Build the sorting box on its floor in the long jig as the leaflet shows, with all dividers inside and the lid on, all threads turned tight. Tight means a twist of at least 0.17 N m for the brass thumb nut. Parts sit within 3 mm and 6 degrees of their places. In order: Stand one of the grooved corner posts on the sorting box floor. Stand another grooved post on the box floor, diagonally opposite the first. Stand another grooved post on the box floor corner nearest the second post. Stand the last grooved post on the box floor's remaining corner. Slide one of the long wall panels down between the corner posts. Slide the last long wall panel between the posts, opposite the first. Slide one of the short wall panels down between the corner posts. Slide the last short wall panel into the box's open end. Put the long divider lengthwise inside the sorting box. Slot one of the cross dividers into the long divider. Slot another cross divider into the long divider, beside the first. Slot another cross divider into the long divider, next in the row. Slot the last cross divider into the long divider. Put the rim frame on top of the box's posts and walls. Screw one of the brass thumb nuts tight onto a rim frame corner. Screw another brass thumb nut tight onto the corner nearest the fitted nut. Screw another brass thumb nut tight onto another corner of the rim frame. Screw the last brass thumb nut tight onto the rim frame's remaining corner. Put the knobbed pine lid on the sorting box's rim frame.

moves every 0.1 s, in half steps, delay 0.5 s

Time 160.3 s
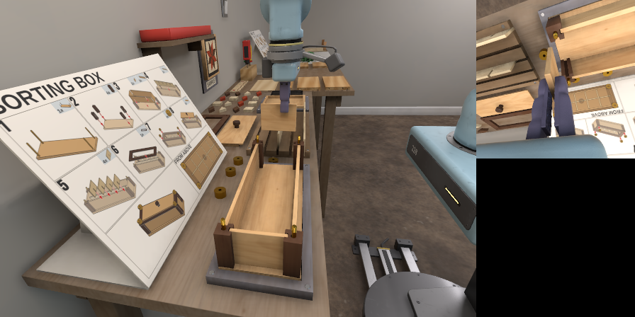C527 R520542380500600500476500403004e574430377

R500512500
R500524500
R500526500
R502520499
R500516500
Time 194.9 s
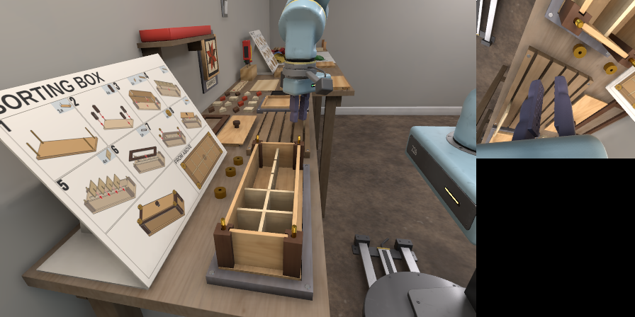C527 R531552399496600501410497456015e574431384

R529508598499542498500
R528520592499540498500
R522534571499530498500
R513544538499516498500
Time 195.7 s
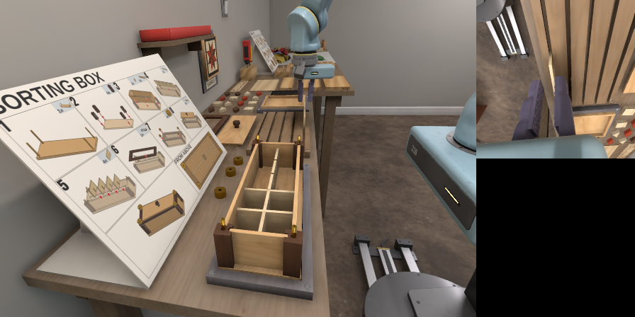C527 R544555442500600501402500518015e573438405

hold
R500506500
R500518500
R499528498
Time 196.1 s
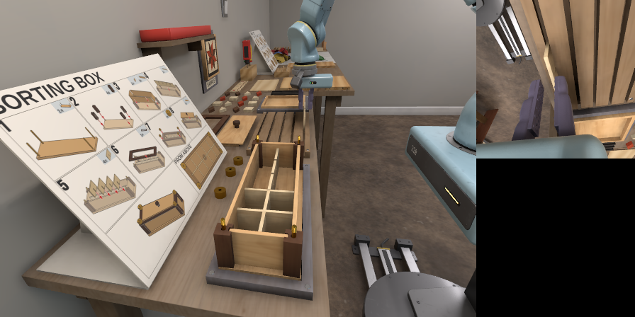C527 R545561445500600501403500522015e571441408

R501528498
R504524499
R504520499
R504514499
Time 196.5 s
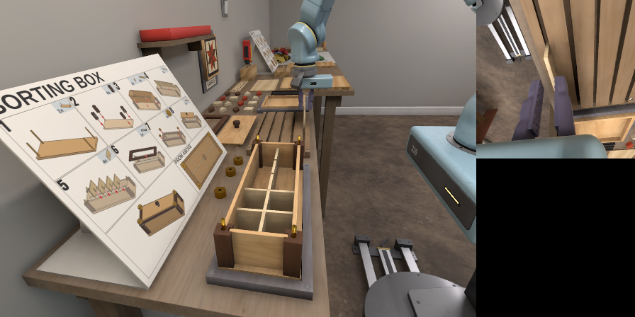C527 R545563445500600501402500522015e570442409

R502508499
R500502500
hold
hold
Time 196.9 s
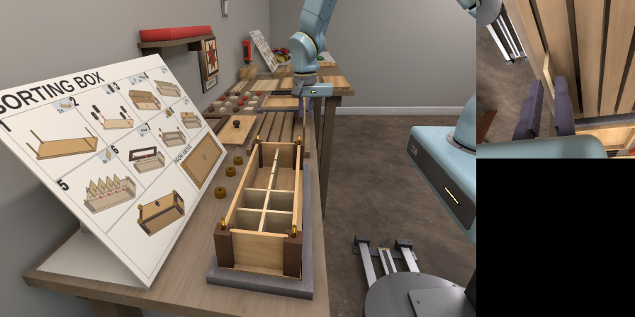C527 R546568444500600501402500522015e568445412

R500500500500500500485
hold
hold
hold
hold
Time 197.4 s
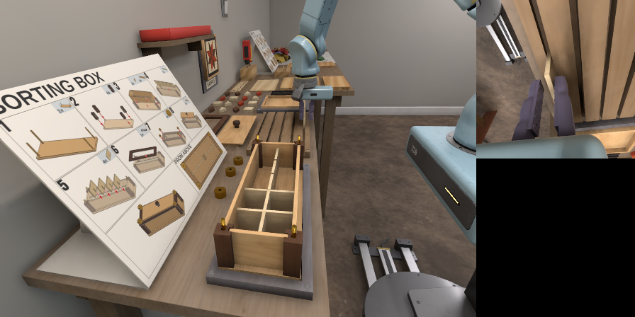C527 R546569444500600501402500522015e568446412

hold
R500496500
R500490500
R500484500
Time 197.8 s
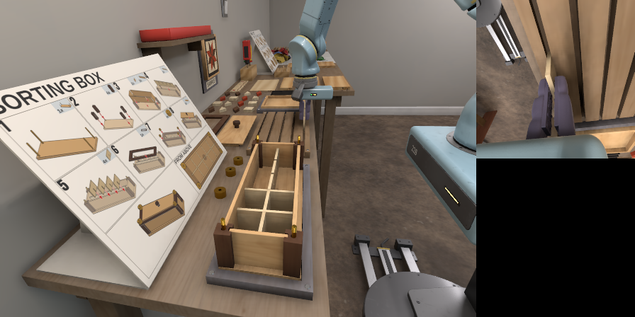C527 R546569444501600501402500522004e568446412

R500480500
R500470500
R500454500
R501434496500498500500
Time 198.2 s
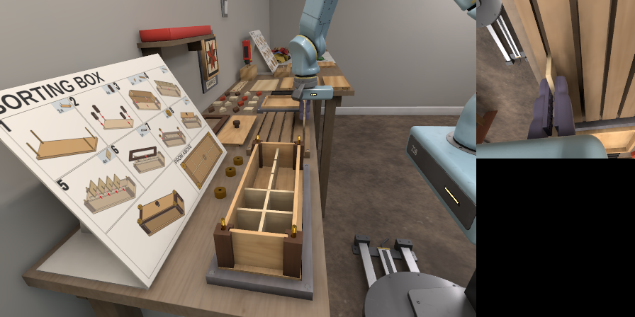C527 R546568444501600501402500522003e568445411

R496414487500494500500
R487420462500482500500
R479450431499468498500
R470478409499456498500
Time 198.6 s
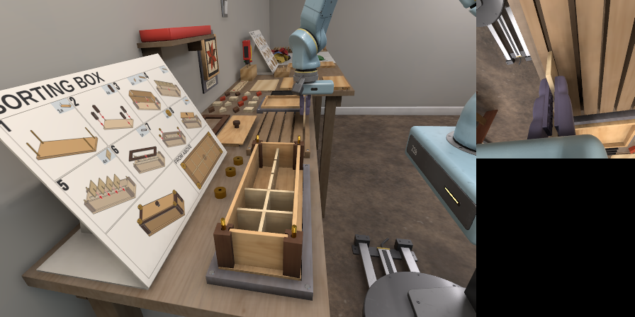C527 R546563444500600501402500522003e571441408

R466494401500452500500
R466500399500452500500
R466500399500452500500
R467500397498450501500
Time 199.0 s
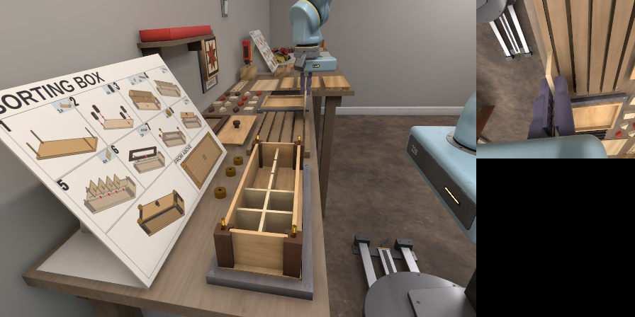C527 R544546438500600501401500512003e579432396

R468500401498450501500
R466500401500452500500
R466500399500452500500
R466500401500452500500
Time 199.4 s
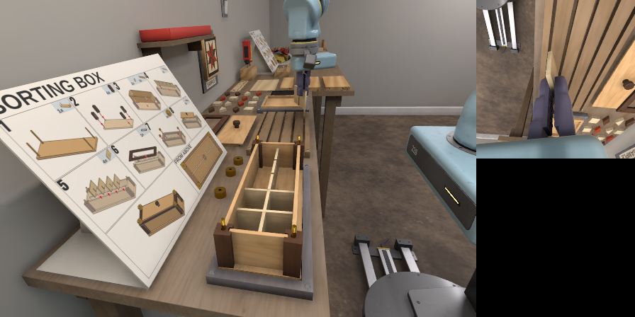C527 R537545417500600501403501476003e579429387

R466500399500450500500e486504473
R468500399500452500500
R468500399498452501500
R466500399498450501500
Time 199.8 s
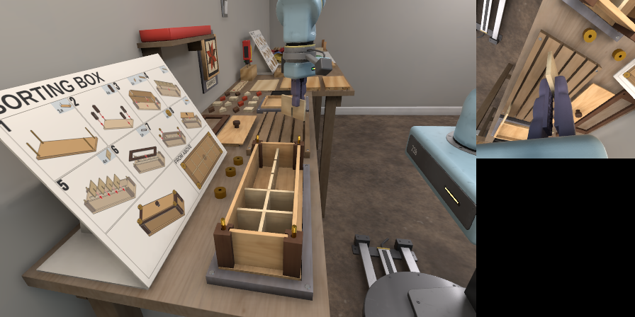C527 R529545394500600501419501442003e577429379

R467502403501452502500
R474512420500462500500
R484528450500478500500
R492530479498490501500
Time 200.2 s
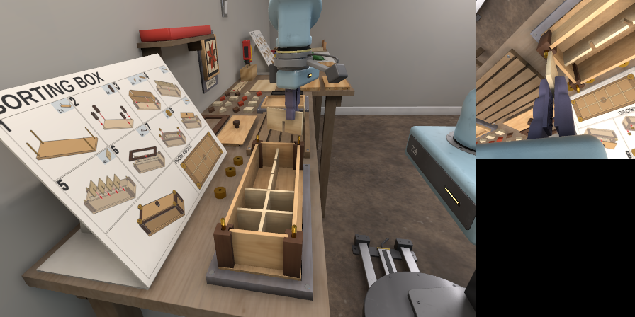C527 R522545372500600501446501416003e573430372

R498516494
hold
hold
hold
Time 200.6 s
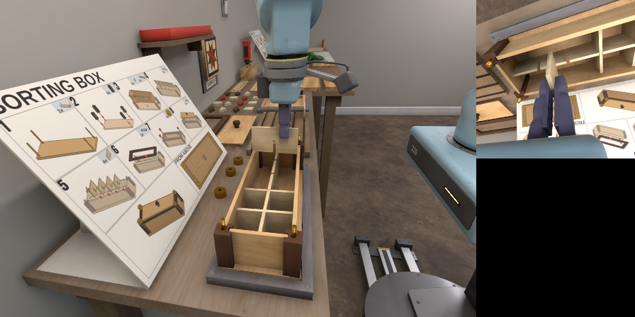C527 R515547353500600501475501403003e567434366

R500506500
R500510500
R498512501
R501510502
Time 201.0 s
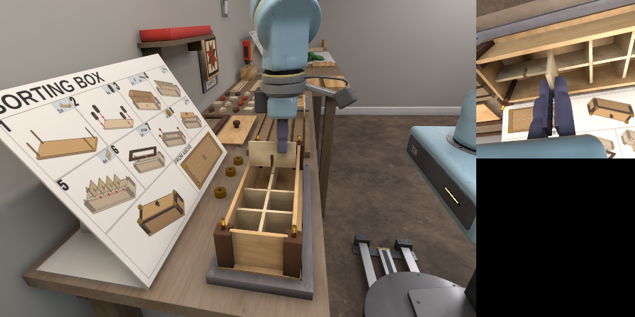C527 R515550352500600500478500403003e565435366

R500506500
R500502500
hold
hold
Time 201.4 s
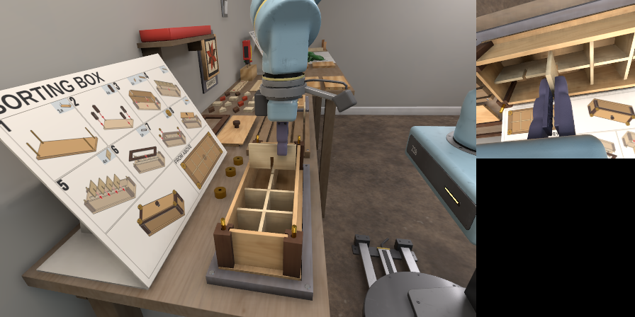C527 R515552352500600500477500403003e564436365

R500516500
R500530500
R500534500
R502530499
R499522498
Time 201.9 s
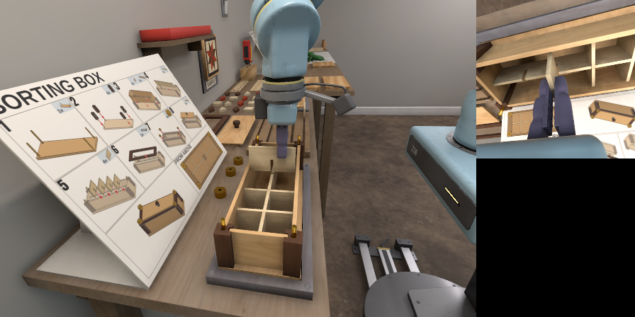C527 R515552352500600500477500403003e563436365

R499514498
R500506500
hold
hold
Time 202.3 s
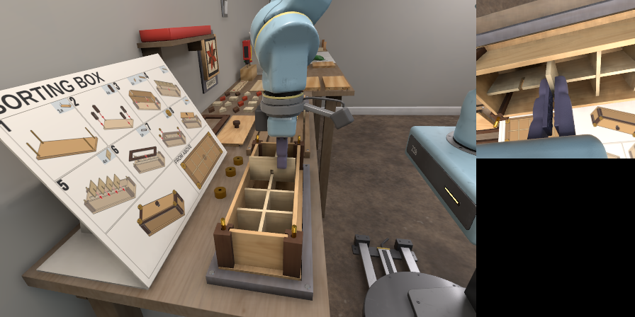C527 R515559352500600500478500403003e559440365

R500514500
R500526500
R498524501
R500516500
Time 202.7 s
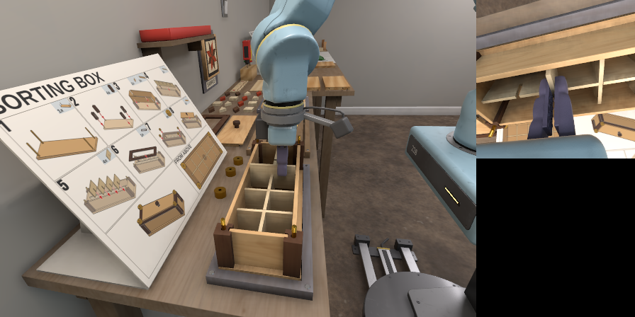C527 R515561352500600500478500403003e558441364

hold
R500502500
hold
hold
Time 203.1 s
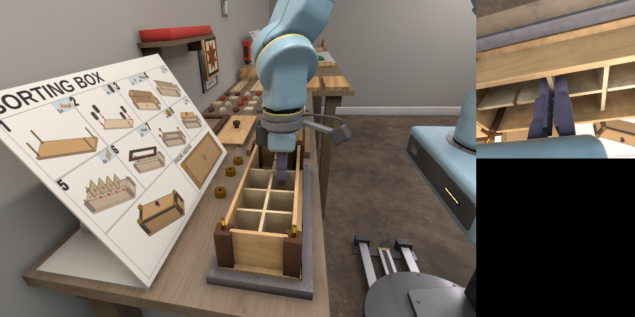C527 R515565352500600500478500403003e555443364

R500502500500498500510
R500502500500498500509
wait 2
R499486498
R498460492
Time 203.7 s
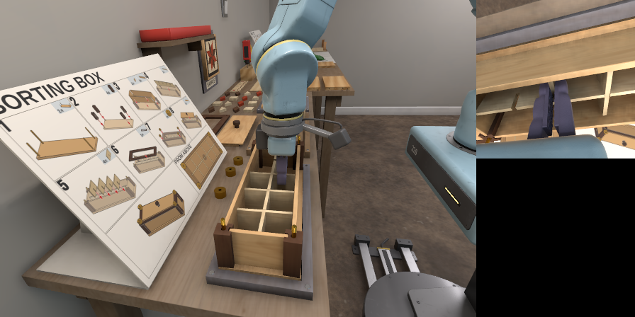C527 R515566352500600500478500402003e555444364

R503440503500506500500
R511434530502514499500
R519448561500524500500
R526476584500534500500
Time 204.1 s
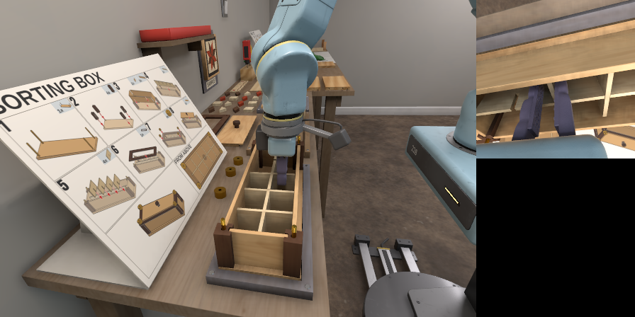C527 R515565352500600500478500402015e555443364

R527496598500538500500
R530502600499538498500
R531500597500538500500
R529500598500538500500
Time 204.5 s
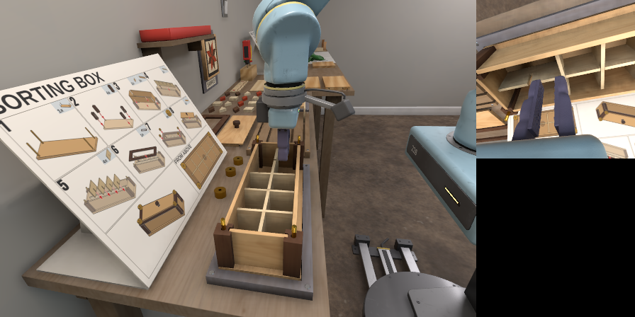C527 R517552358499600500468500405015e565435367

R530500600500540500500
R530500600500540500500
R529500598500538500500
R530500600502538499500
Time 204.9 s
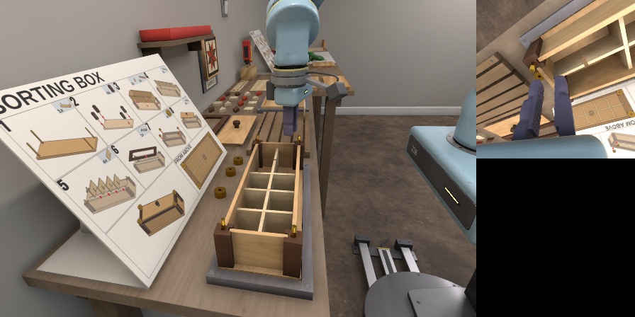C527 R524552379500600500442500418015e570433376

R529500598502538499500
R529500598500538500500
R529500598500538500500
R529502598500540500500e512510551
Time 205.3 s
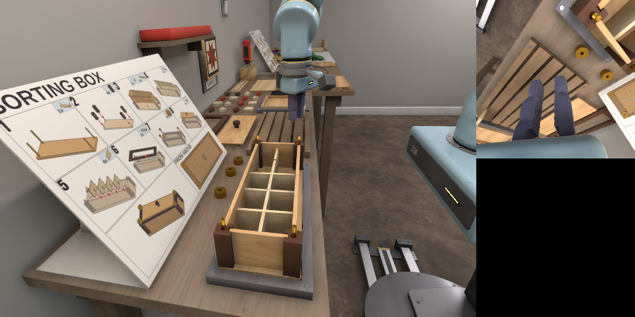C527 R530552401500600500420500440015e573432386

R529500598500540500500
R530500600500538500500
R529500598500538500500
R530500600500540500500
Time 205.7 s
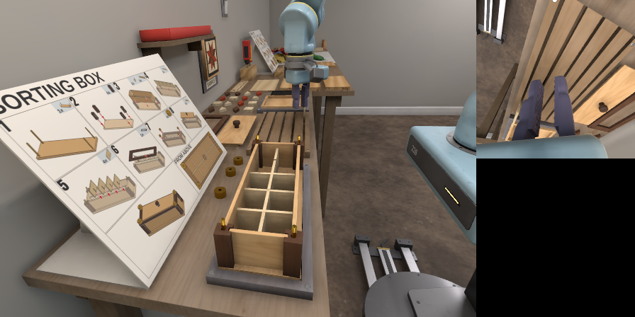C527 R537552423500600501406500465015e575433395

R529508596500538500500
R527522590500534500500
R521536569500526500500
R512542534500514500500
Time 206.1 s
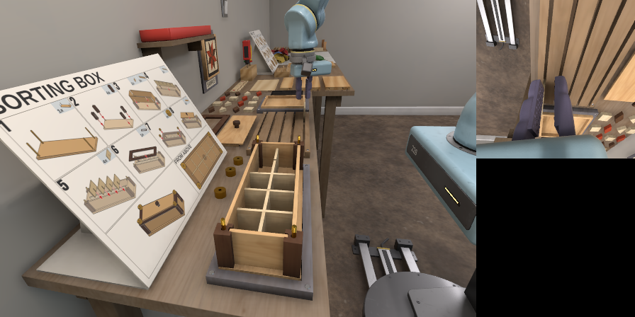C527 R544552445500600500400500495015e577436406

R503536512
hold
hold
hold
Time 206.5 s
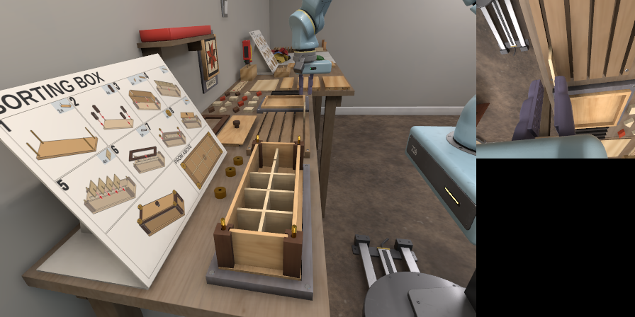C527 R550556464500600500402500520015e576443417

hold
R500514500
R499526498
R501528498
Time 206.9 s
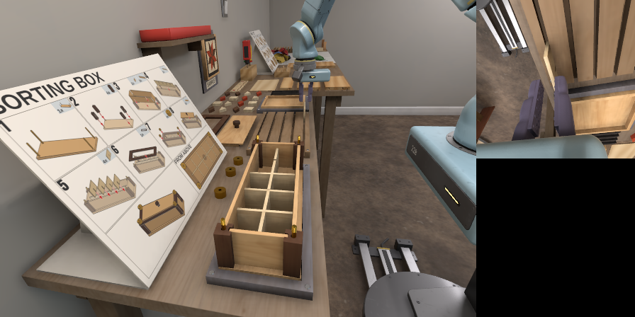C527 R550561465500600500402500522015e575446420

R504526499
R504522499
R502518499
R502510499
